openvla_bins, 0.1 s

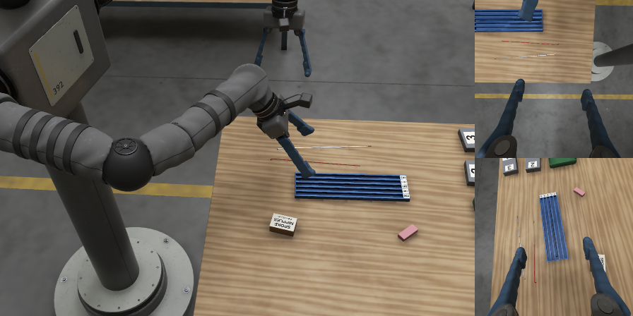R 170 -17 1303, 59 57 57, -8 75 -66, 124. L 120 -239 1436, 1 82 57, -97 -13 21, 124. Camera 1113, -4 -66 -75

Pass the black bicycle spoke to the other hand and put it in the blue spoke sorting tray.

done
